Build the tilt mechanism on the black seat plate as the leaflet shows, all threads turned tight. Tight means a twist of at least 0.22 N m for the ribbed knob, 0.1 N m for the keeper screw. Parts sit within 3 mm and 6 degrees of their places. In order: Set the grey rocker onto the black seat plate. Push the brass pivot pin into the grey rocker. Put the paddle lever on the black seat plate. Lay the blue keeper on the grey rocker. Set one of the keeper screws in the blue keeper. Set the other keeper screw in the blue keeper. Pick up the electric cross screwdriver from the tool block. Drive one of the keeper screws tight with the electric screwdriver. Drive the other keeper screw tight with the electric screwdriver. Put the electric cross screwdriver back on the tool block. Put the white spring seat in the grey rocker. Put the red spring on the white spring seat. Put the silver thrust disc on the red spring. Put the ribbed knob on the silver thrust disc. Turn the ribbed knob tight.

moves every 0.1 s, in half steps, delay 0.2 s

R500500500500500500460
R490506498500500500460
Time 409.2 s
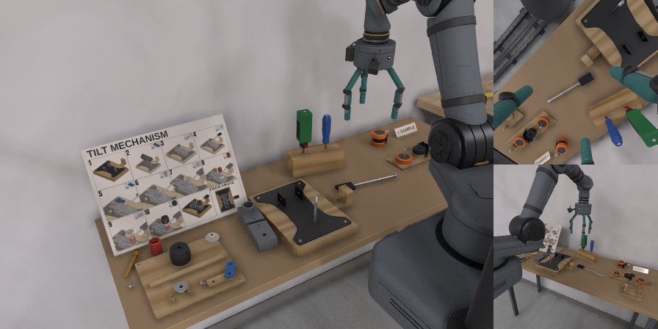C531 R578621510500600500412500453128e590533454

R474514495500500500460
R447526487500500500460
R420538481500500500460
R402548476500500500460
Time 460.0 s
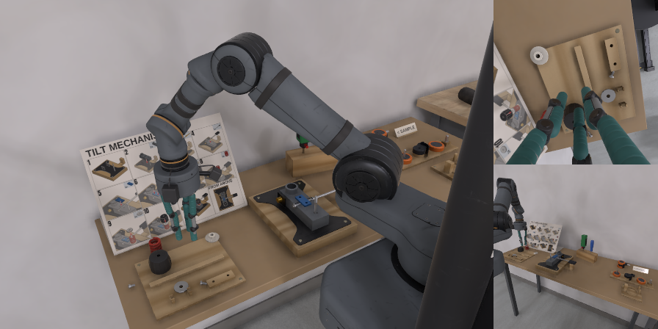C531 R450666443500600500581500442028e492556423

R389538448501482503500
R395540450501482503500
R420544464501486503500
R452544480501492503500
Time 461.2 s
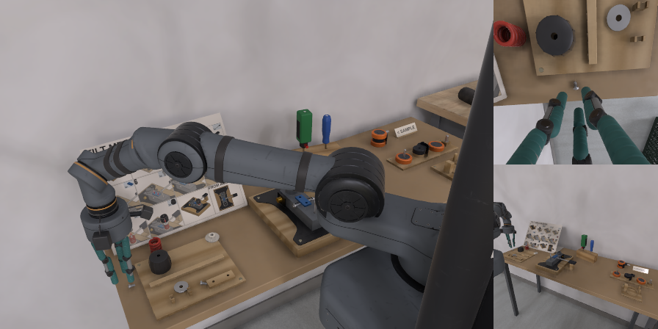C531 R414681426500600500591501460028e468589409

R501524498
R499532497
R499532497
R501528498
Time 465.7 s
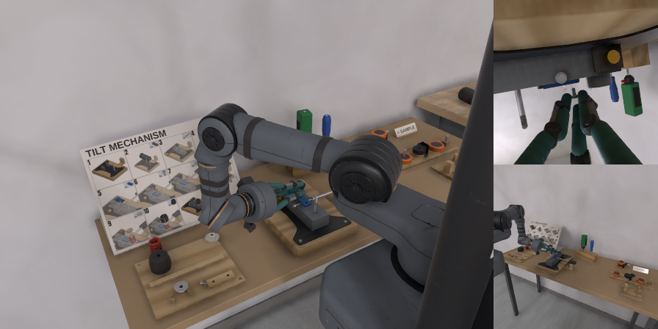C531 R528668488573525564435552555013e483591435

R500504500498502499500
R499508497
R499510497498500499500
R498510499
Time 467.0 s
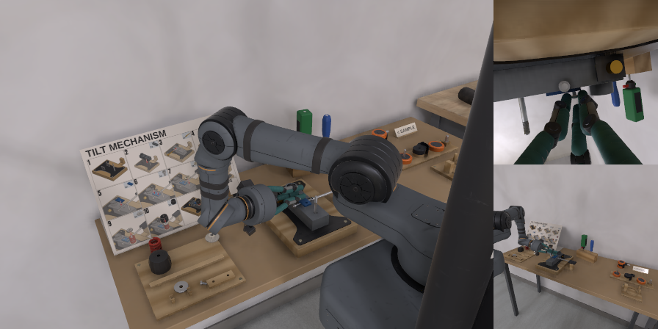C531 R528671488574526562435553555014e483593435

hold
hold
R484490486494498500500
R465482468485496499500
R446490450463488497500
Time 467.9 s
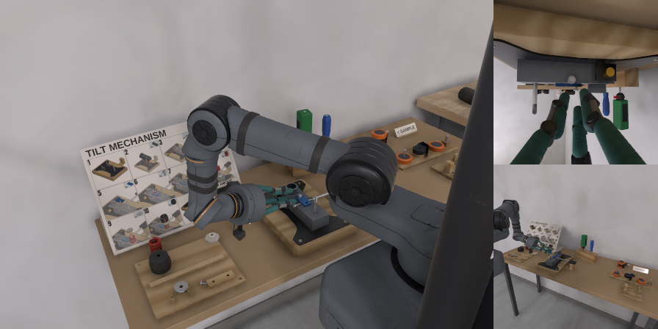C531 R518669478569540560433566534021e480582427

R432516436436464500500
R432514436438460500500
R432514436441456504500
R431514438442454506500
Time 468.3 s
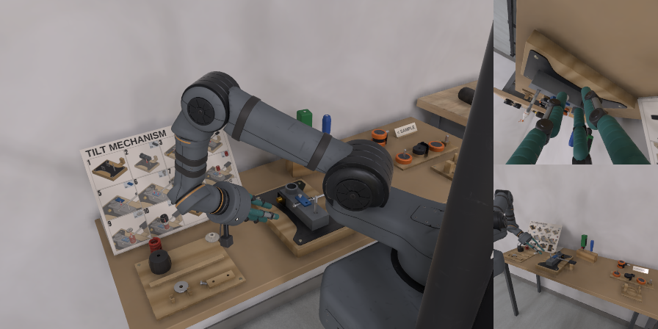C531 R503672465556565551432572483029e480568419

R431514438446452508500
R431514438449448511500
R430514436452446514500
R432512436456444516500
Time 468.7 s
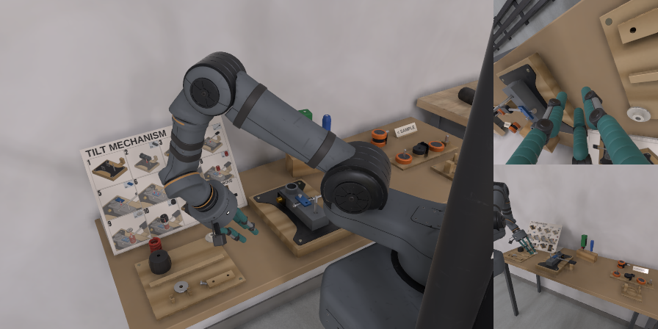C531 R488675451539585536445553435029e483559415

R431512438459442519500
R430512436460440521500
R431512438466442523500
R444510451473452522500
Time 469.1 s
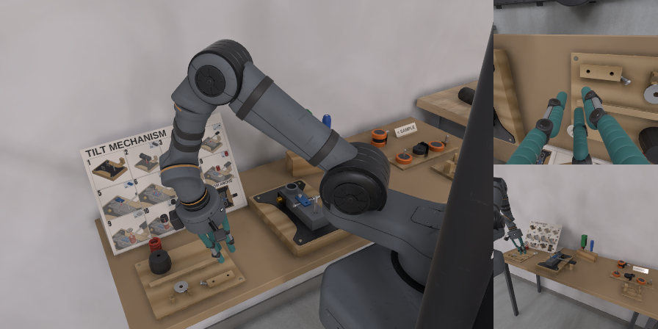C531 R473677437517597519476523406029e486553413

R458506465480462518500
R477502483489480513500
hold
hold
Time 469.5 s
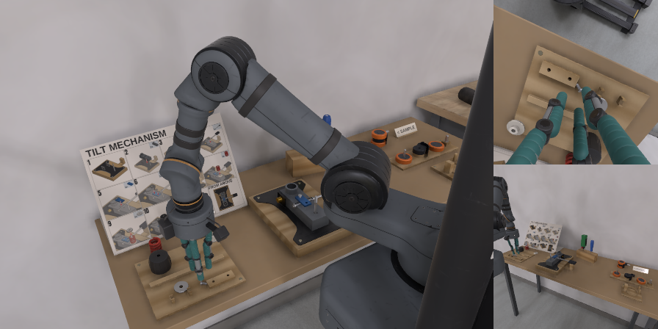C531 R461679426499600503510503401029e487553414

hold
R500502500
R500502500500498500494
R498510499499494497500
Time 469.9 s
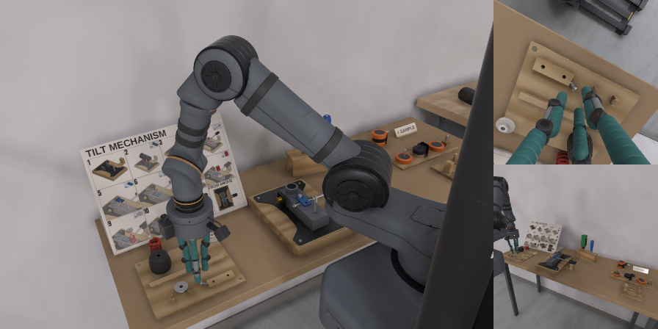C531 R460679426496600501513501401029e488553415

R498522499498490495500
R497530501498490495500
R497530501500492496500
R497528501501494498500
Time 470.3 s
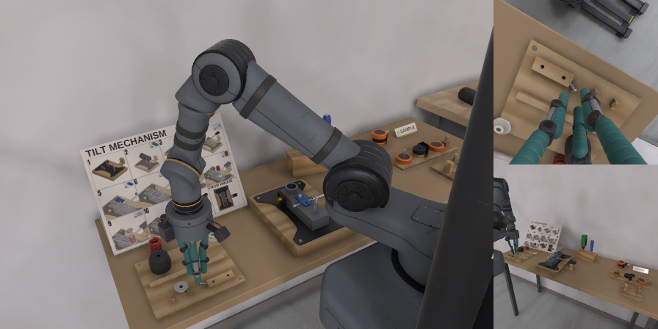C531 R459682426498600500517500401023e487555415

R498524499
R500514500
hold
hold
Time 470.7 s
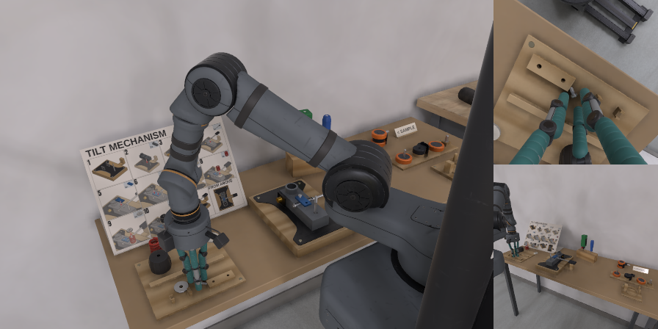C531 R459688426500600500521500402023e483560416

R500500500500500500485
hold
R500500500
hold
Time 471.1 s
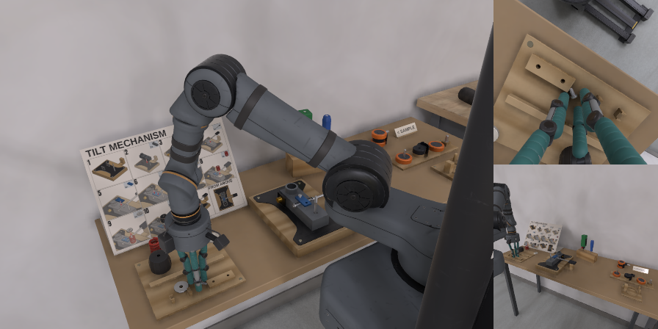C531 R459688426500600500521500402020e483561416

hold
hold
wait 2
R500472500503508497500
R505448504505518491500
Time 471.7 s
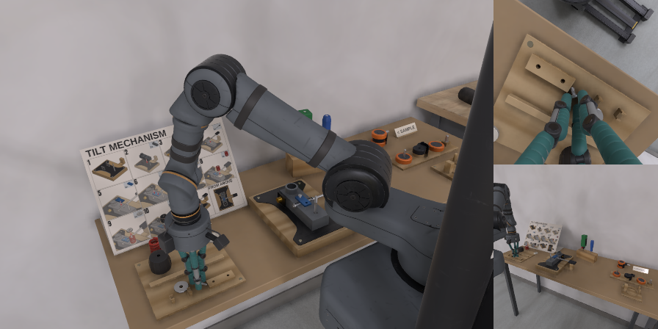C531 R459688426500600500521500402013e483561416

R526448516513536483500
R547464535522554476500
R561478548529562474500
R569486556535562475500
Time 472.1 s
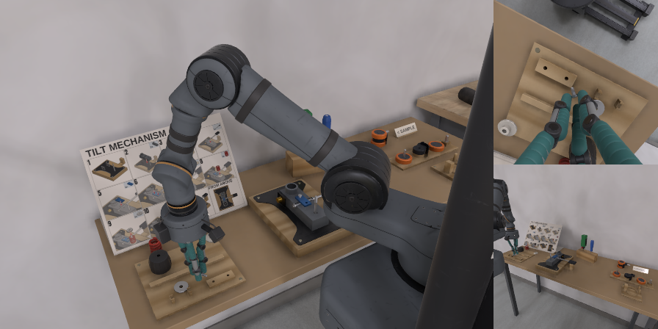C531 R461680427506600503507503400013e485555413

R573488557538560478500
R573486557542560479500
R573486557545558483500
R573488557549556484500
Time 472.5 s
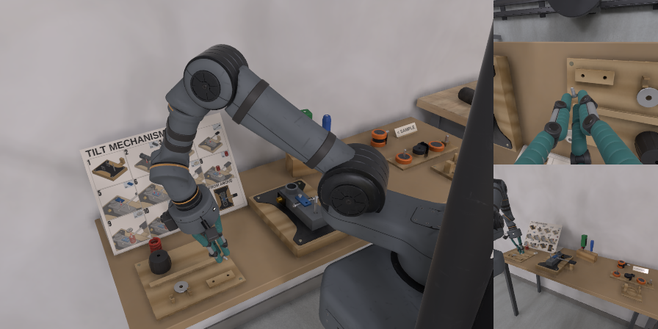C531 R475676438528594517466527410013e484556413

R573488557550554487500
R573486557554552488500
R575486558557548489500
R573486555560544493500
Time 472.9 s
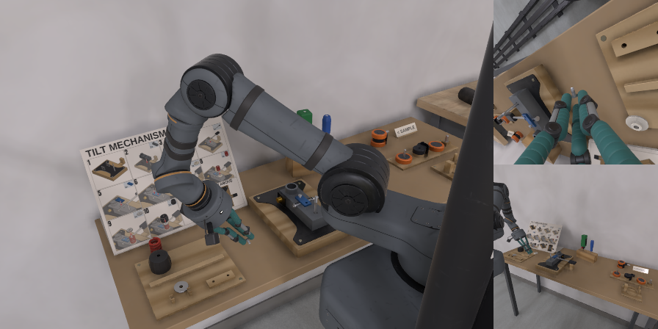C531 R491674450548582531439557445013e482561416

R571486554562542495500
R571486554563540496500
R573486557565536497500
R571484556569530498500
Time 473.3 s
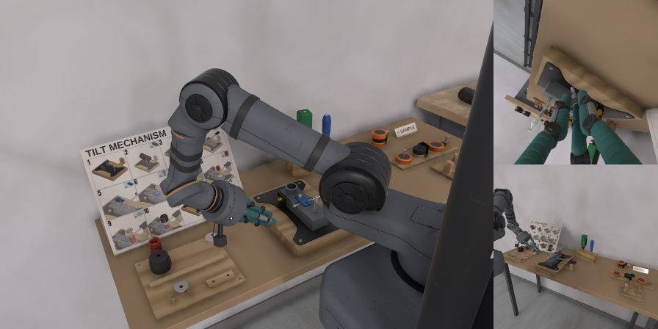C531 R506671462565564542432573496013e480569420

R571484554571526499500
R570486554570524501500
R560496546559518501500
R545506534547510500500
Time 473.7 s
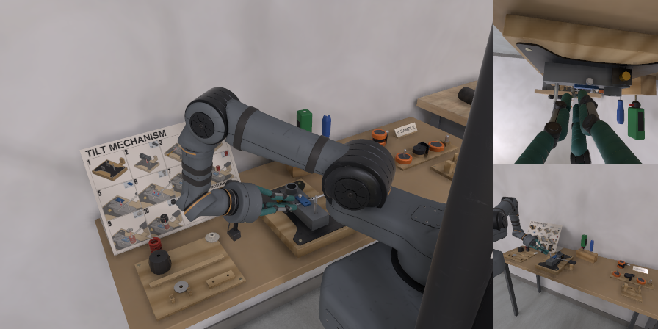C531 R522668473577540550438563546013e480581428

R525506518528504500500
hold
hold
hold
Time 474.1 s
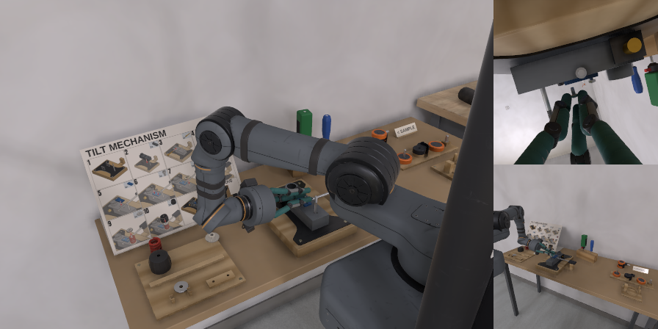C531 R532668481582522553443542571013e482593434

R502504501500500504500
R504506500503500510500
R504508500503500510500
R502508501500500506500
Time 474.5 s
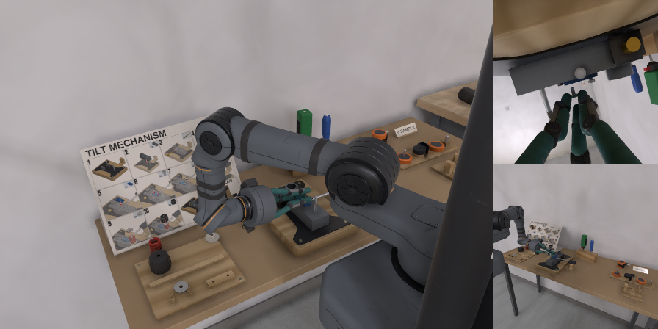C531 R532668481581523553442541571013e482593434

R499508502
R500508500
hold
hold
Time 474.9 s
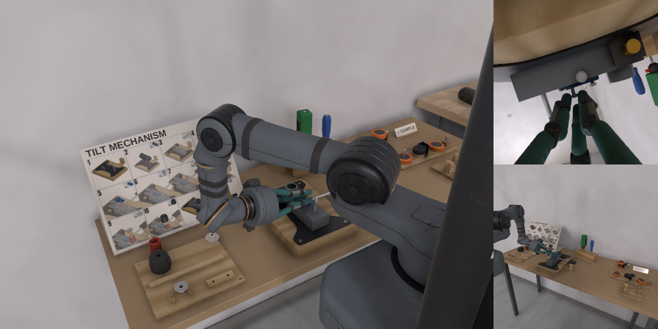C531 R532670481580527553440538571013e483592435

hold
R500500500502500501510
R500500500502500501508
hold
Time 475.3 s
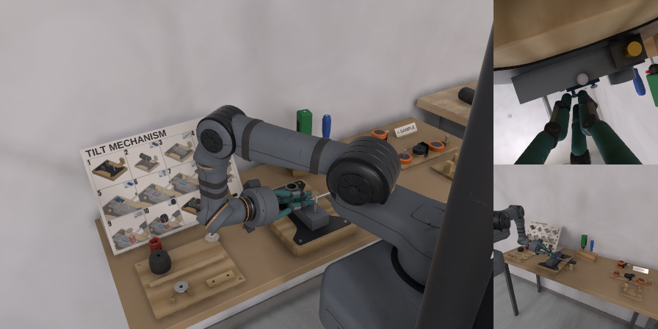C531 R532670481580527553440538571013e483592435

hold
hold
hold
R486488493492498499500
R473478488482496497500
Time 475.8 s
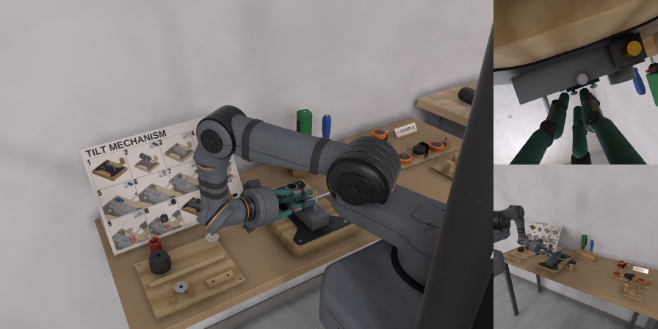C531 R532670481580527554440537571021e483592434

R472486494460486494500
R483500504440478488500
R487508512430470487500
R485508511430466487479
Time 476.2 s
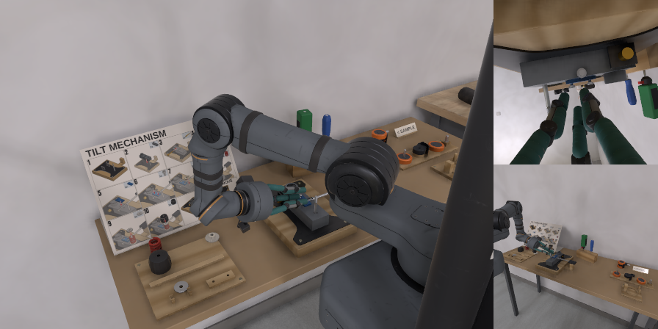C531 R527668479577535553437553556021e482585432

R484508509432462487500
R483508511434458488500
R485508511437456491500
R485508511439452492500
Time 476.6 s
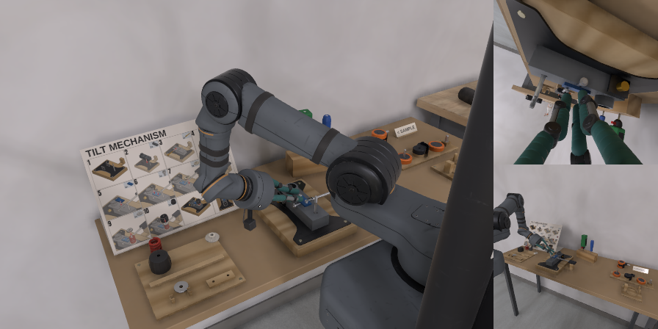C531 R524669482568555549435576504010e487573435

R483506511441448493500
R483506511445446494500
R483508511446442495500
R483508511450440496500
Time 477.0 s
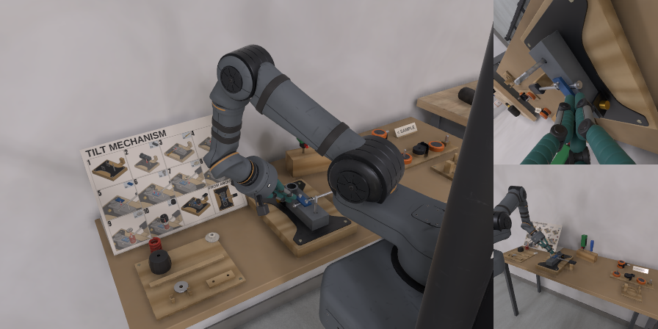C531 R520671484554572543449569448002e495563438

R481506510454436498500
R482506508456434498500
R484506509460432500500
R483508511463430503500
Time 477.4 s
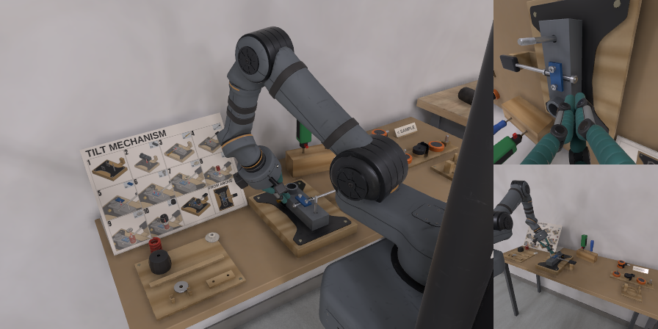C531 R516672486537585536484544412002e505556441

R483508511466428506500
R481506510469428508500
R484504509478432509500
R485504507482436508500
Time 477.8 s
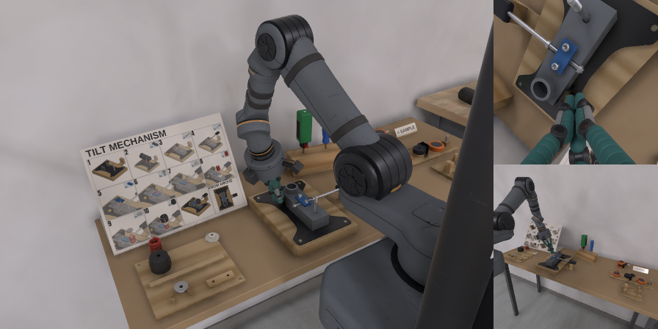C531 R513674488518595527532520408002e514552445

R485506505484440509500
R486506508486442510500e552506528
R487510506489444513500e555512529
R493522502492462510500e538520525
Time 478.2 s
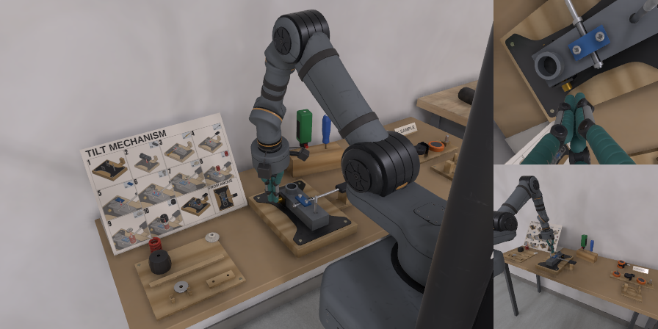C531 R509674490502598519570512430002e523550450

R496534499495482507500e512526524
R495526496e500516513
R497510497500498500500e499506502
hold
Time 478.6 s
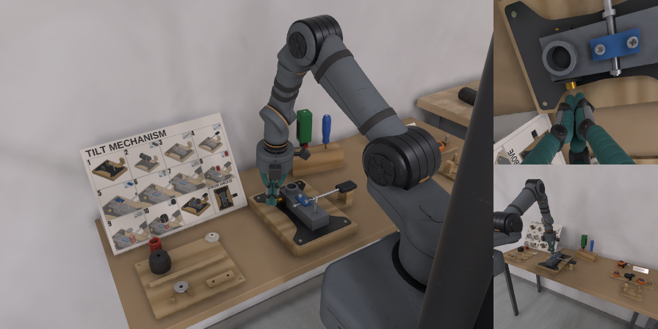C531 R508679491493599514584514447002e530554455

R503500499
hold
hold
hold
